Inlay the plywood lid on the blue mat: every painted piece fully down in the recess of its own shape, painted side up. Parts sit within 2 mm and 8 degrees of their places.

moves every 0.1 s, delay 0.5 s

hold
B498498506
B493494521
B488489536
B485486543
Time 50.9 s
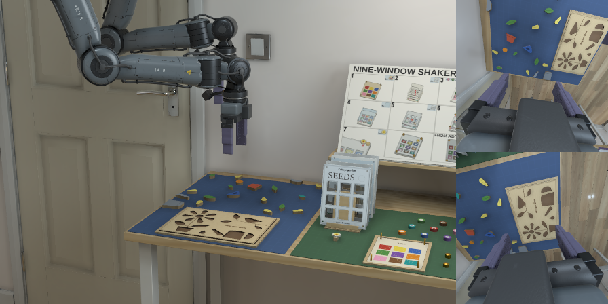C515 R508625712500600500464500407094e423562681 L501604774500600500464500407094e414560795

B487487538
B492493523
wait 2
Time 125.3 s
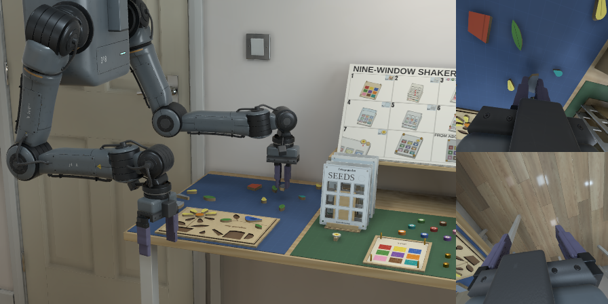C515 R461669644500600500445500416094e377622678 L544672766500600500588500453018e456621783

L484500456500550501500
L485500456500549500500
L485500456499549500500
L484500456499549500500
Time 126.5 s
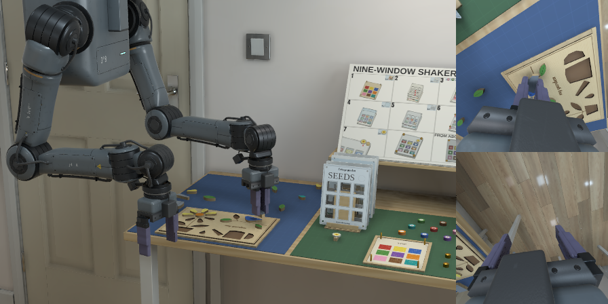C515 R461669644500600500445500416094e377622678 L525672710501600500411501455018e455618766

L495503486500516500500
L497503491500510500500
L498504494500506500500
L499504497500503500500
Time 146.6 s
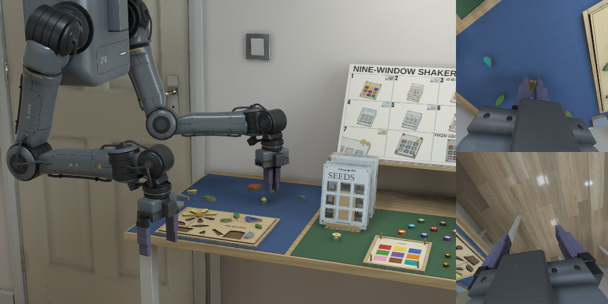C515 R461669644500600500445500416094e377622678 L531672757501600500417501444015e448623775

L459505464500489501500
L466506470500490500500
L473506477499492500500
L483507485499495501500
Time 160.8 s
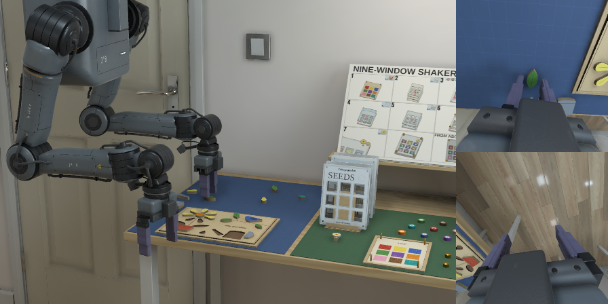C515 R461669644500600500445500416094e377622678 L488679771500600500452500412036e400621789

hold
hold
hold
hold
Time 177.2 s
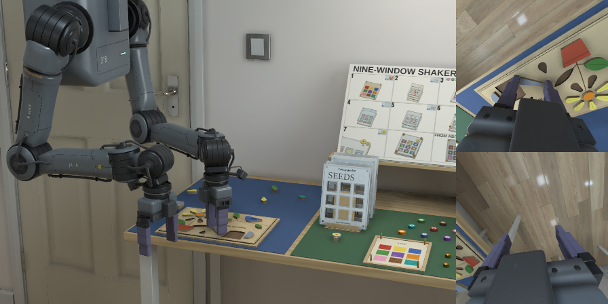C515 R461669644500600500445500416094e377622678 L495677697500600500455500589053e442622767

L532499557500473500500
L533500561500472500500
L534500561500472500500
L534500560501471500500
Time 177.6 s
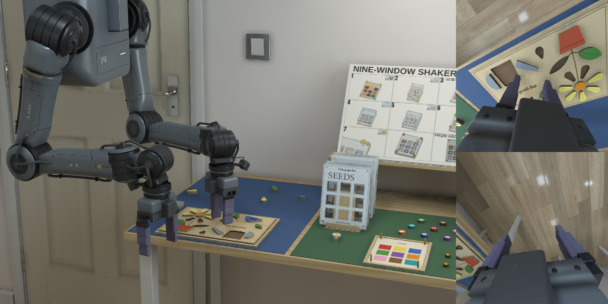C515 R461669644500600500445500416094e377622678 L500674705500600500442500582042e440623768

L533500559501472500500
L530501553501475499500
L525502544501479499500
L517503531500485500500
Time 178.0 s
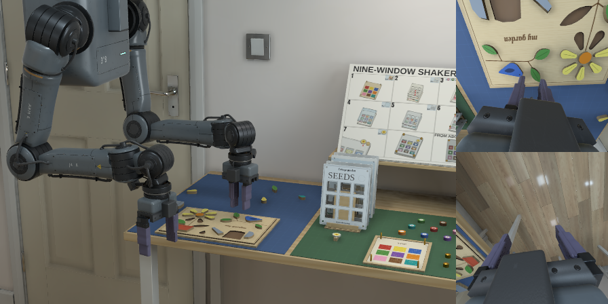C515 R461669644500600500445500416094e377622678 L514673731500600499415500552030e437624774

L510502518500491500500
L505503507
L502505502
hold
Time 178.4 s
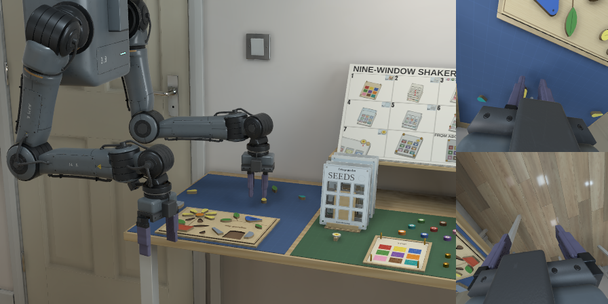C515 R461669644500600500445500416094e377622678 L528674758500600500401500511030e442624780

hold
hold
L500506500
L500511501
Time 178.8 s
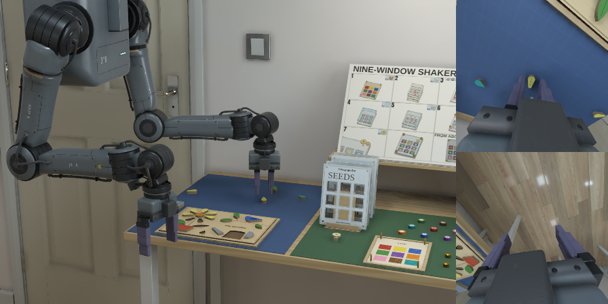C515 R461669644500600500445500416094e377622678 L531675762500600500400500503030e443624781

L499512501
L499510500
L500507499
L501503499500500500470
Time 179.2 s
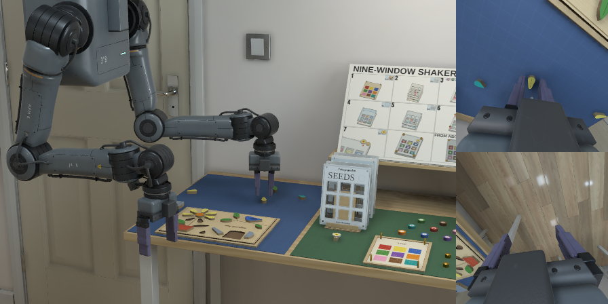C515 R461669644500600500445500416094e377622678 L531677762500600500400500503030e444624781

hold
L500500500
hold
hold
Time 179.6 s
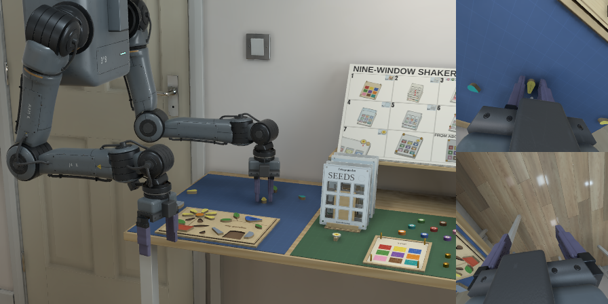C515 R461669644500600500445500416094e377622678 L531681763500600500400500503030e444624783

hold
L500498500
L500491500
L499483500
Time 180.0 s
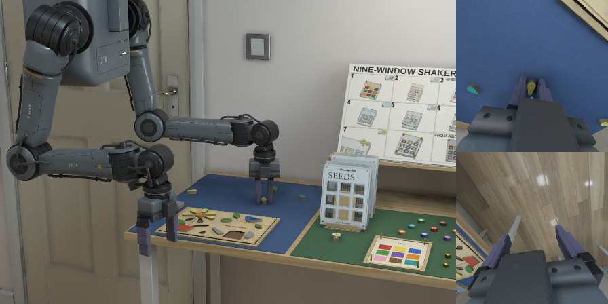C515 R461669644500600500445500416094e377622678 L531681762500600500400500503016e444624783

L495483496
L490488490500499500500
L480491481500498500500
L471492473500498500500
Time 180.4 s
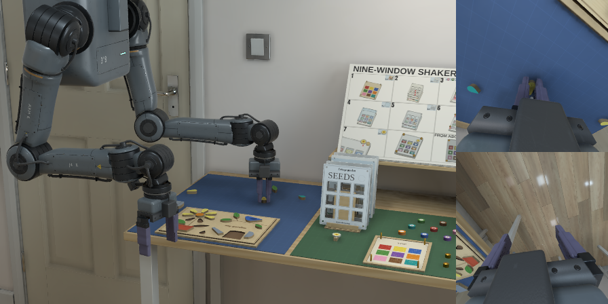C515 R461669644500600500445500416094e377622678 L531680762500600500400500503015e444624783

L463496465500498500500
L458499460500497501500
L456500458500497501500
L455500457500497500500
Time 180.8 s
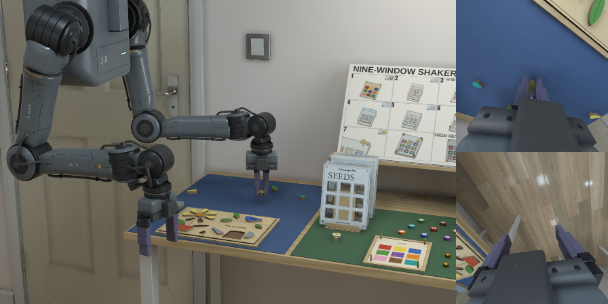C515 R461669644500600500445500416094e377622678 L528674759500600500400500502015e441624781

L455500458499497500500
L457501459499497501500
L462504463
L468507469500498500500
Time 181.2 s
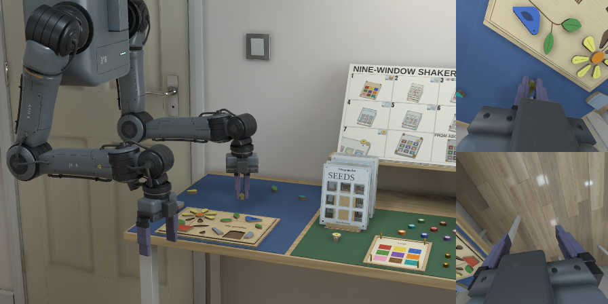C515 R461669644500600500445500416094e377622678 L509672741500600500400500498015e429626782

L477509478
L487509487
L495507494
L499505498
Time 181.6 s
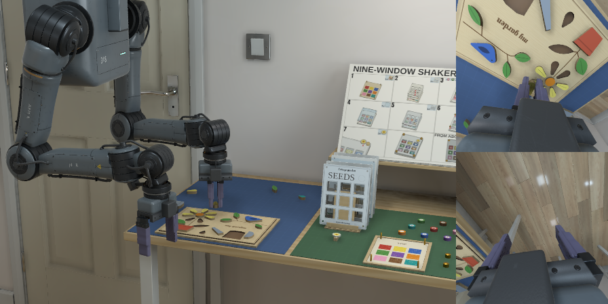C515 R461669644500600500445500416094e377622678 L492672725500600500400500494015e425626784

L500503500
hold
hold
L500502500500499500500
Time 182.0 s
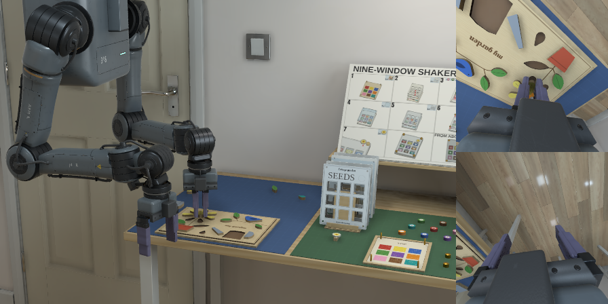C515 R461669644500600500445500416094e377622678 L483676716500600500400500492015e426626786

L500503500
L500504500
L500505500
L500505500
L500504500
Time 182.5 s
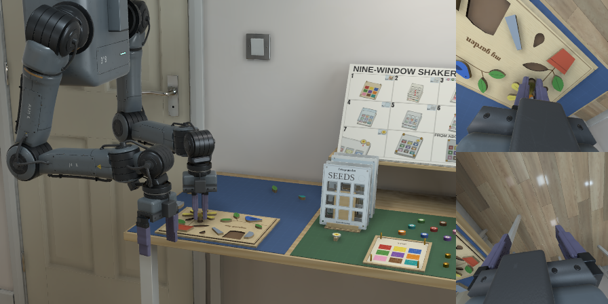C515 R461669644500600500445500416094e377622678 L483677716500600500400500492015e426626786

hold
hold
L500501500500500500510
L500501500500500500507
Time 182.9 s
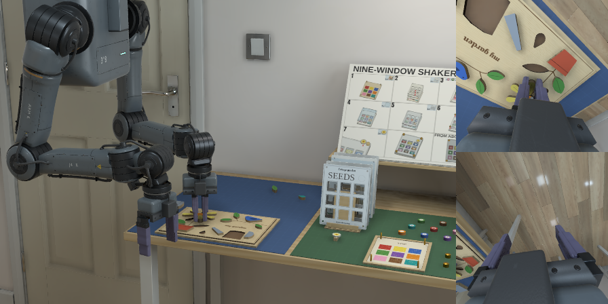C515 R461669644500600500445500416094e377622678 L483679716500600500400500491015e427626786

hold
hold
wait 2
L500499500
L500492500
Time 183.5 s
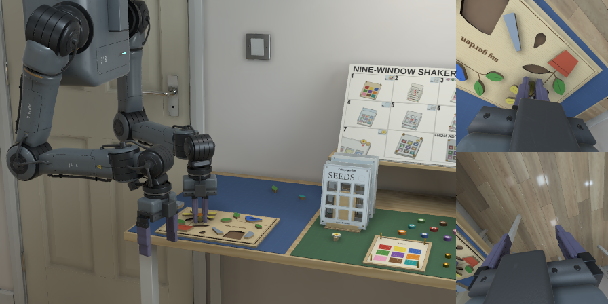C515 R461669644500600500445500416094e377622678 L483680716500600500400500491015e427626786

L501485501
L503487504
L507492509500500500508
L515495519
L522496528
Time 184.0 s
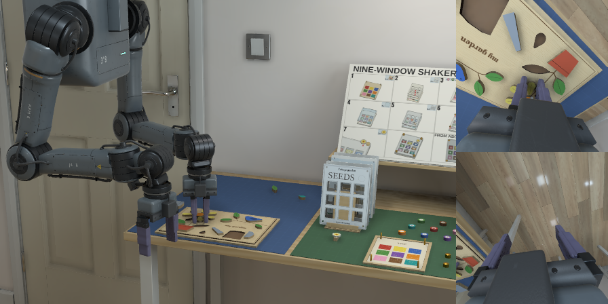C515 R461669644500600500445500416094e377622678 L483680716500600500400500491022e427626786

L530497538
L536498546
L540499551
L542499553
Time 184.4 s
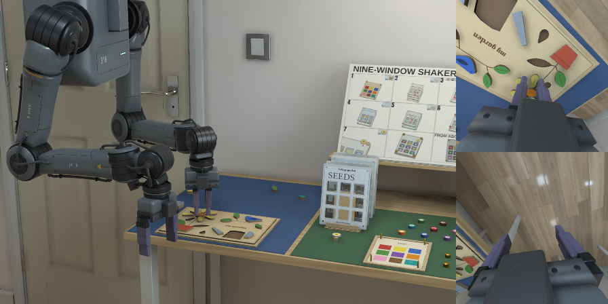C515 R461669644500600500445500416094e377622678 L485675719500600500400500492022e425626786

L542499554
L543500554
L543500555
L543499554
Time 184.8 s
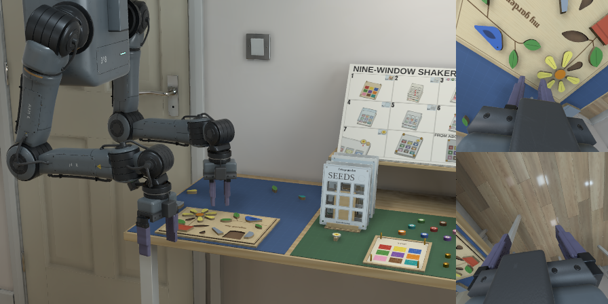C515 R461669644500600500445500416094e377622678 L499673737500600500400500491030e423626785

L542500552
L540501549
L533501542
L526500533
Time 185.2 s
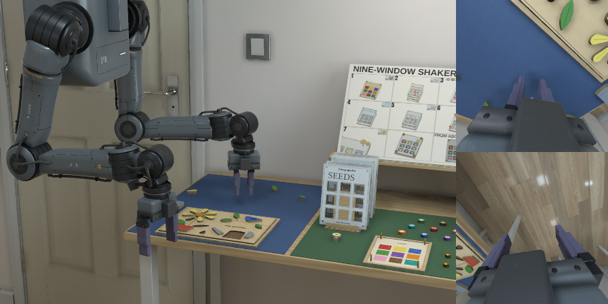C515 R461669644500600500445500416094e377622678 L520673764500600500400500492030e432625781

L518501522
L511502513500501500500
L505504505
L502504502
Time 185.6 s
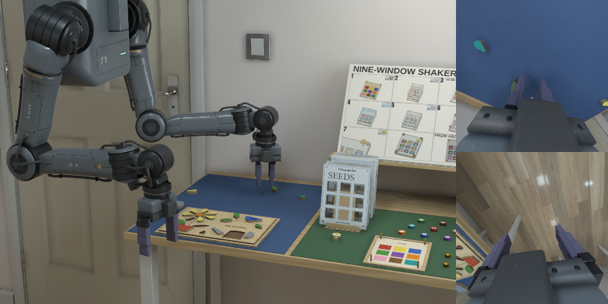C515 R461669644500600500445500416094e377622678 L536674785500600500400500492030e447624784

hold
L499501500
hold
hold
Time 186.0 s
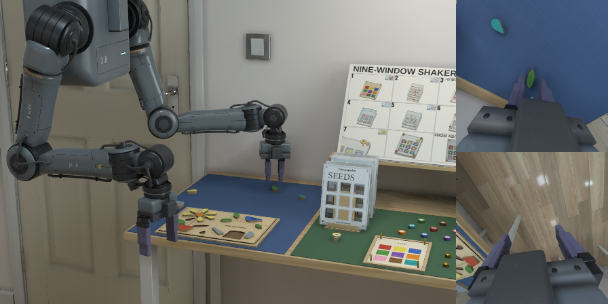C515 R461669644500600500445500416094e377622678 L541675792500600499400499492030e452622786

L500506500
L500511500
L500512500
L500510499
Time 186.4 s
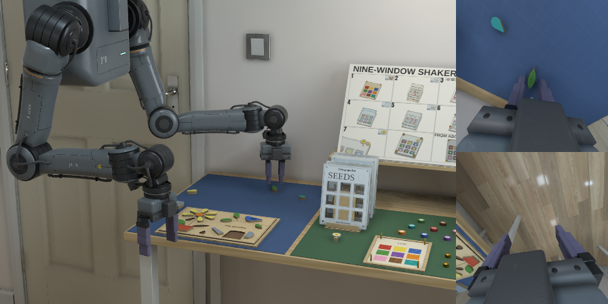C515 R461669644500600500445500416094e377622678 L541676792500600500400500492030e452622787

L500506499
L500503500500500499470
hold
hold
